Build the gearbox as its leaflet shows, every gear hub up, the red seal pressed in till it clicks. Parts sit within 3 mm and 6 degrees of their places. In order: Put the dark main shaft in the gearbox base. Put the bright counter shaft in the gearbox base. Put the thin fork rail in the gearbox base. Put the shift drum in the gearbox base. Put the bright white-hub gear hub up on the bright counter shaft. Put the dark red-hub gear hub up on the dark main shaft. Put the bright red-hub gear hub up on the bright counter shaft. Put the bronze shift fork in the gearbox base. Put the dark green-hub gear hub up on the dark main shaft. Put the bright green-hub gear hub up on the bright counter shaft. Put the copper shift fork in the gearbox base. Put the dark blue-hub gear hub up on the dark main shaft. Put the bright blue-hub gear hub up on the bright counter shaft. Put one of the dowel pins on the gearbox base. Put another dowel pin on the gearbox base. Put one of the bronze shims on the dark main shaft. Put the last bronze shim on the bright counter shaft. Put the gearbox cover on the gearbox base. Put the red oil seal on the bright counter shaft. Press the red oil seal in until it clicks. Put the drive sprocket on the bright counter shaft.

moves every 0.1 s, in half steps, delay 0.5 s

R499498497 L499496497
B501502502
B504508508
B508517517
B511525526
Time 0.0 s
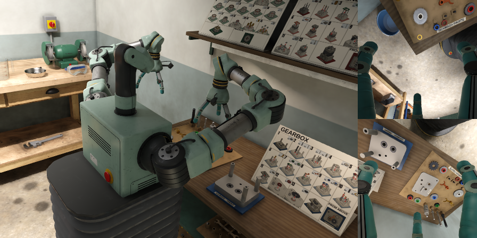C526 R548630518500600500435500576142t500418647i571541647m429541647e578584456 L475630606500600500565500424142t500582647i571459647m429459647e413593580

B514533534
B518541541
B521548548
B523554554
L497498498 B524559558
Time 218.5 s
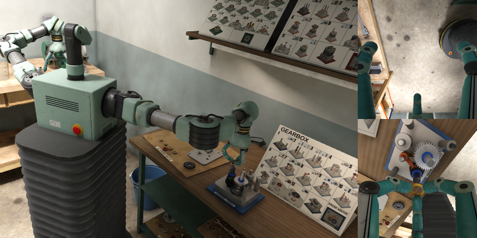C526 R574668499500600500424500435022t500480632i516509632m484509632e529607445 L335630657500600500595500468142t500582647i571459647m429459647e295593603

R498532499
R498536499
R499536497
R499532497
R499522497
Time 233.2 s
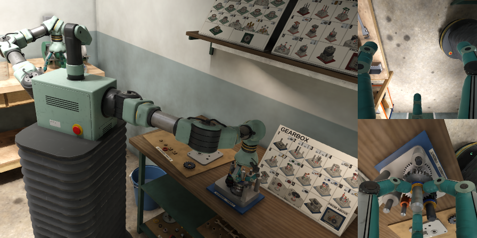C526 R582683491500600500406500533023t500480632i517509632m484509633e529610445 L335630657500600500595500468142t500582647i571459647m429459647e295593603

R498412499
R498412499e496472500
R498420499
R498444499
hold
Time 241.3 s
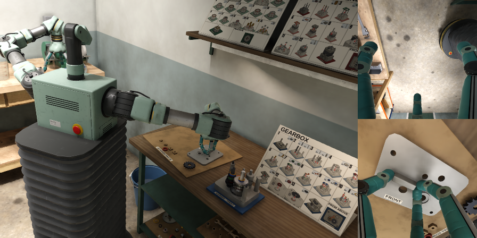C526 R554701569500600500428500431029t500447647i506503647m493503647e549628500 L335630657500600500595500468142t500582647i571459647m429459647e295593603

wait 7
R498492499
R498486499
R498474499
R498460499
R498450499
R498448499
R498456499
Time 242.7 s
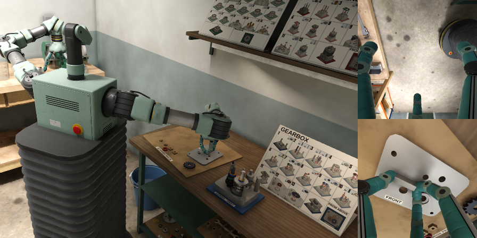C526 R554702569500600500428500431024t500450646i504502646m495502646e549628500 L335630657500600500595500468142t500582647i571459647m429459647e295593603

hold
R498482499
hold
hold
hold
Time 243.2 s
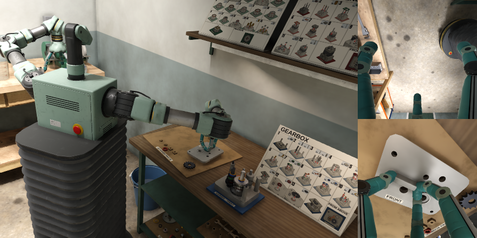C526 R554697569500600500428500431024t500451646i504503646m495503646e550626499 L335630657500600500595500468142t500582647i571459647m429459647e295593603

R513466487500490500500
R529436475500478500500
R547402460500464500500
R555382446500454500500
R556372436500448500500
R553372429499446502500
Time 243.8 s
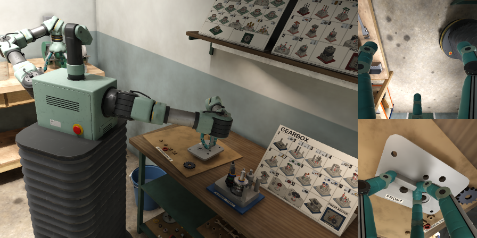C526 R554693569500600500428500431024t500451646i504503646m495503646e550626499 L335630657500600500595500468142t500582647i571459647m429459647e295593603

R549392424499446502500
R542416420499446502500
R537440417499446502500
R532456414499446502500
R527464411499444502500
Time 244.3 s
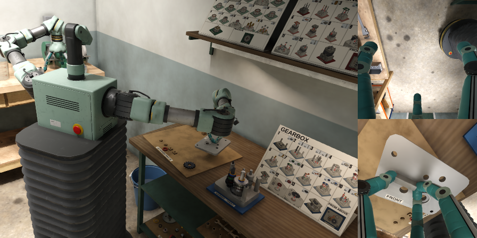C526 R562678562500600500444500417024t500451646i504503646m495503646e550619492 L335630657500600500595500468142t500582647i571459647m429459647e295593603

R523468409499444502500
R519472409499444502500
R516474410497446501500
R513476408497446501500
R511478409497446501500
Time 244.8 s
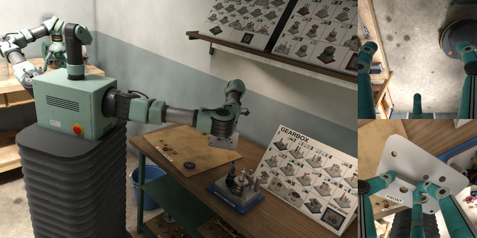C526 R571663547499600499476499403024t500451646i504503646m495503646e548614482 L335630657500600500595500468142t500582647i571459647m429459647e295593603

R511480409499446502500
R511482409499446502500e471482443
R514484409499446502500e470484445
R514486409499444502500e471484451
R519492409499444502500
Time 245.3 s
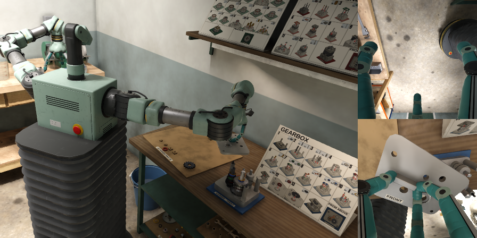C526 R575658530499600498512498401024t500451646i504503646m495503646e544611470 L335630657500600500595500468142t500582647i571459647m429459647e295593603

R521504413499448502500
R515524430499458502500
R511540453500472500500
R504536474500484500500
hold
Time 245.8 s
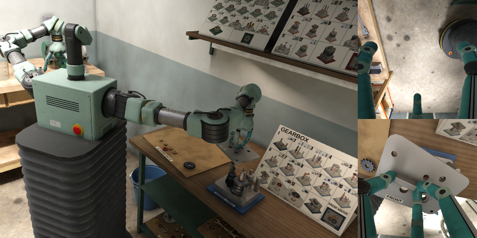C526 R578656513499600497546498411024t500451646i504503646m495503646e538608458 L335630657500600500595500468142t500582647i571459647m429459647e295593603

R499506495
hold
hold
hold
hold
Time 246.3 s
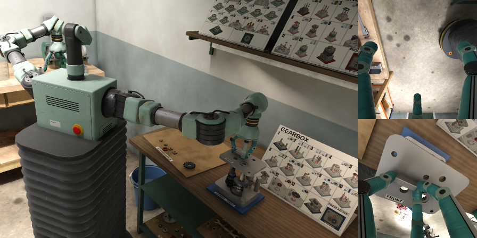C526 R581662501498600496567498426024t500451646i504503646m495503646e534606452 L335630656500600500595500468142t500582647i571459647m429459647e295593603

hold
R496492500
hold
hold
hold
R497502498498500499500
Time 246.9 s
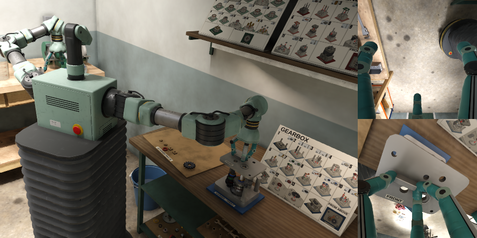C526 R582663501498600496568498427024t500451646i504503646m495503646e534606452 L335630657500600500595500468142t500582647i571459647m429459647e295593603

R497512498
R497518498
R497518498
R496514500
R495512501
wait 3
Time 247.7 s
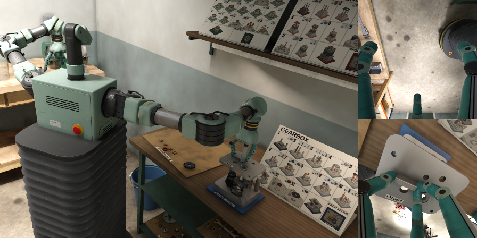C526 R581665500499600496568498427024t500451646i504503646m495503646e534607452 L335630657500600500595500468142t500582647i571459647m429459647e295593603

hold
hold
R497502498
R497510498e502512501
R497522498
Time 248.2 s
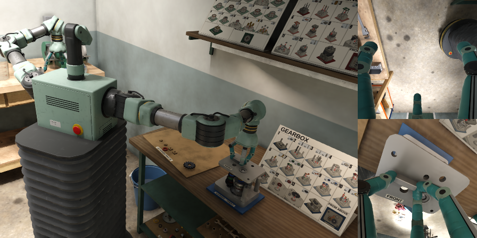C526 R581668501499600496568498427024t500451646i504503646m495503646e534608452 L335630657500600500595500468142t500582647i571459647m429459647e295593603

R498526499
R498528499
R497526498
R497516498
hold
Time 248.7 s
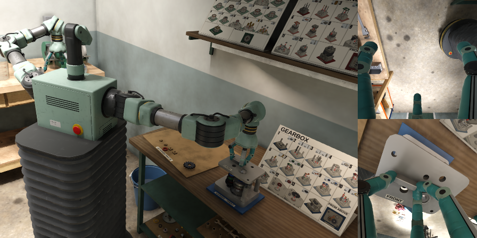C526 R581669501499600496568498427024t500451646i504503646m495503646e534608452 L335630657500600500595500468142t500582647i571459647m429459647e295593603

hold
hold
hold
R497498498t500487500i491495494m509495494
Rt500477499i503501500m498501500
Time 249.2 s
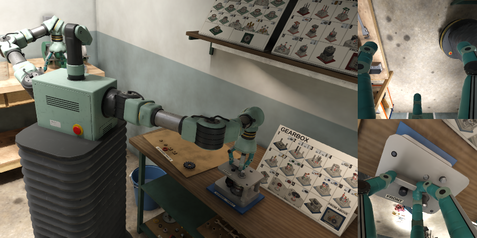C526 R581676501499600496568498427024t500451646i504503646m495503646e534610452 L335630657500600500595500468142t500582647i571459647m429459647e295593603

Rt500474497
Rt500487498i501502500m498504500
Rt500506501m498504500
Rt500513502
Rt500512502m498503501
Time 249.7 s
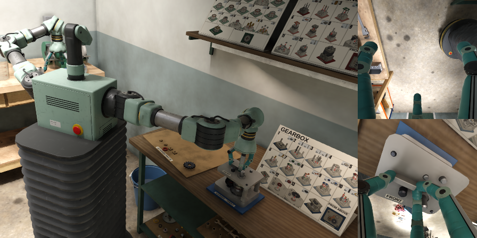C526 R581676501499600496568497427027t500447646i505502646m494502646e534610452 L335630657500600500595500468142t500582647i571459647m429459647e295593603

Ri498499499
Rt500503500i498498499m498501502
Ri497497499m498500503
Rm498499503
Ri497496498m499498501
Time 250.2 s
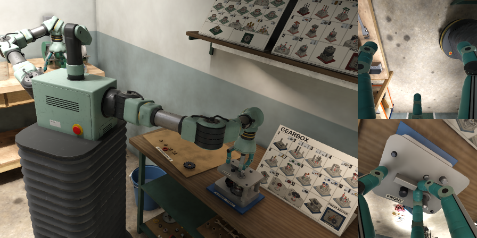C526 R581676501499600495568497427037t500438646i508505647m493505646e534610452 L335630657500600500595500468142t500582647i571459647m429459647e295593603

hold
hold
R497494501
R497486501
R497464501
R497442501i501501500m502501497
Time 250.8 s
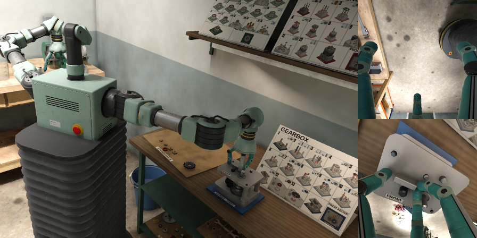C526 R581676501499600495568497427034t500442646i507504647m492504649e534610452 L335630657500600500595500468142t500582647i571459647m429459647e295593603

R497428501i501502500m503502496
R498428499m503501497e499482502
R498446499t500499500i500501500m501500500e501490503
Rt500498500m500499501
hold
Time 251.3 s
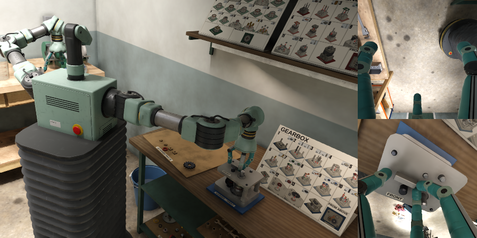C526 R581674501499600495568498427033t500442646i506503646m491503648e534610452 L335630657500600500595500468142t500582647i571459647m429459647e295593603

hold
R498496499
hold
hold
Rt500496501i508505504m491505504
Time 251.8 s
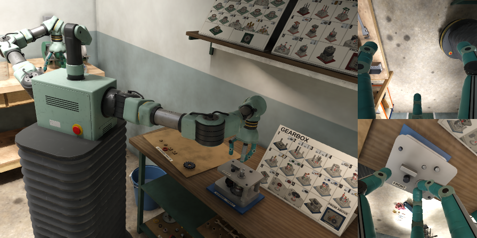C526 R581663501499600496568498427035t500441646i508505647m493504646e534607452 L335630657500600500595500468142t500582647i571459647m429459647e295593603

Rt500491502i528516507m473516507
Rt500483501i544525505m456526505
Rt500483499i551529497m449529497
Rt500490499i540523493m460523493
Rt500495499m475514493
Rt500497500
hold
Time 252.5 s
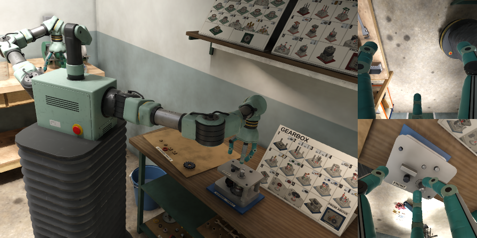C526 R581663501499600496568498427052t500436647i516510651m484509650e534607452 L335630657500600500595500468142t500582647i571459647m429459647e295593603

hold
R475498518500492500500t500501500i499500500m501499500
R452498542500486500500t500513500i492495500m509495500
R425502569501476498500t500512500i490494500m511494500
R407504587503472499500t500510499i491495499m510495499e514512520
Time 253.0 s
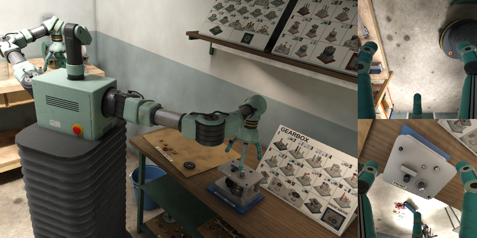C526 R581663501499600495568498427142t500419647i569540647m430540647e534607452 L335630657500600500595500468142t500582647i571459647m429459647e295593603

R397512600502468501500t500506499i491495499m509495499e521518528
R395518603502468501500t500506500i491495500m510494500e529522542
R396528606502468501500t500506500i490494500m511494500e535524555
R398534607503468502500t500506500i489494500m511493500
R398538607503466502500t500507500i490494500m511494500
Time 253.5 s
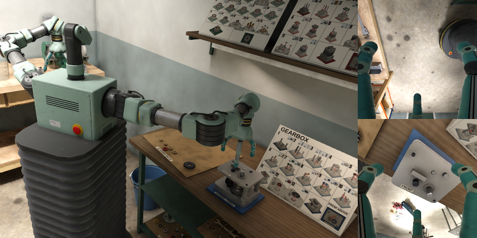C526 R574664507500600495574497432126t500429647i561535647m439535647e534607452 L335630657500600500595500468142t500582647i571459647m429459647e295593603

R399540605503466502500t500508500i490494500m511494499
R397542604503466502500t500508500i490494496m511494495
R395542603503468502500t500509500i490494493m510494491
R394542602503468502500t500509500i489494489m511493488
R393544599502468501500t500510499i489494490m510494491
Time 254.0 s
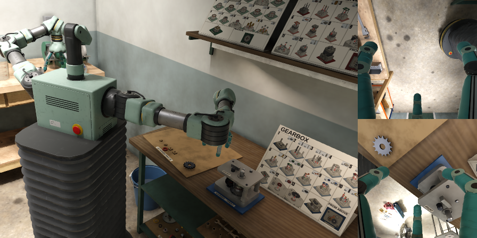C526 R555668528500600496586498449097t500439647i547527647m454527646e539611460 L335630657500600500595500468142t500582647i571459647m429459647e295593603

R390544596502468501500t500512493i491495493m503498495
R388544592502468501500t500512489i497498496m503499498
R386544588504468500500t500512488i498499499m502499500
R381544583504468500500t500510494i498499499m501499499e501540640
R382544575504468500500t500507501i490494496m509495496e491540641
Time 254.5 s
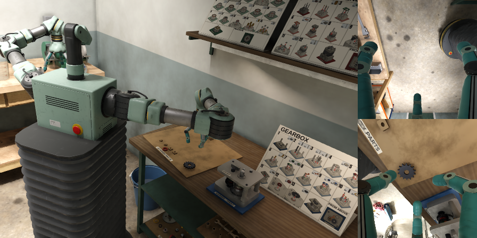C526 R536677548500600498595499469062t500452647i531518638m471517636e547615477 L335630657500600500595500468142t500582647i571459647m429459647e295593603

R387544566502470501500t500495504i499499500m501499500
R402546552502474501500t500498499
R421544540502480501500t500501496
R449532523
Rt500503498
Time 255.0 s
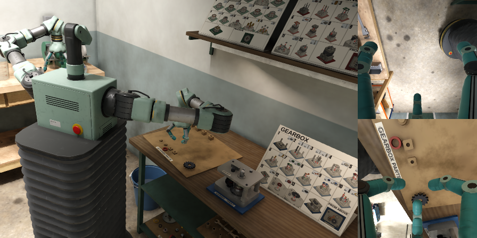C526 R515686566501600499599499490041t500470634i524514632m475514633e550622503 L335630657500600500595500468142t500582647i571459647m429459647e295593603

Rt500502499
hold
hold
hold
hold
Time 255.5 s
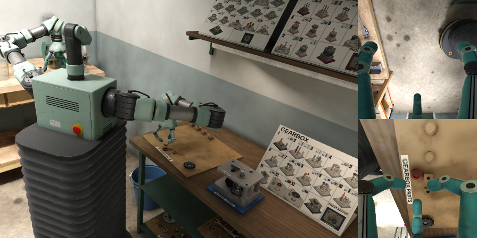C526 R499694575500600500600500504039t500471633i523513633m477513633e547629523 L335630657500600500595500468142t500582647i571459647m429459647e295593603

hold
R502500497
hold
R504500498
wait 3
R499518497500494500500
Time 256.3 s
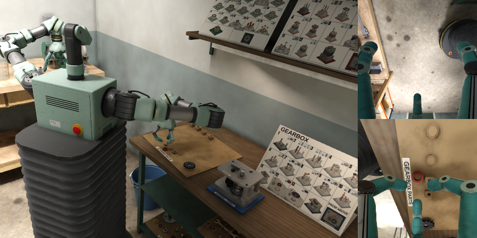C526 R498695575500600500600500505038t500472633i523513633m477513633e547630525 L335630657500600500595500468142t500582647i571459647m429459647e295593603

R501538498500488500500
R499554497500486500500
R501558498
R501556498
R501552498
R499536497
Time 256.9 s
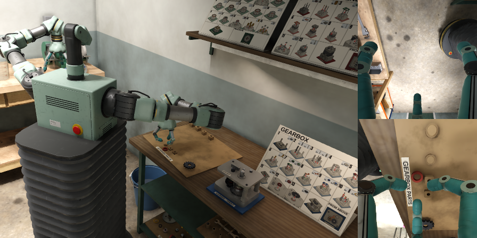C526 R499695575500600500600500505038t500472633i523513633m477513633e547630524 L335630657500600500595500468142t500582647i571459647m429459647e295593603

R499520497
hold
hold
hold
Rt500505500i496498500m504498500
